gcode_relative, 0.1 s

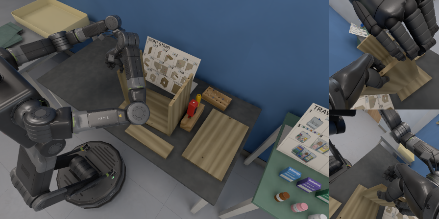R 428 -102 375, 0 0 -100, -18 98 0, 44, tips 15 17 124, 21 77 125, 4 76 125, -12 77 122, -28 80 109. L 540 -82 324, -3 -1 -100, -1 100 -1, 9, tips 15 -33 124, 20 -58 126, 5 -56 125, -12 -54 121, -28 -53 109. Base. Camera 41 -751 1050, 43 36 -83, 65 -76 0

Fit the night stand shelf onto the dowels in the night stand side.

T1 G91 G1 X0.0 Y0.0 Z0.0 A0.0 B0.0 C0.0 S44.6
T2 G91 G1 X0.2 Y0.2 Z-1.8 A0.0 B0.0 C0.0 S0.0
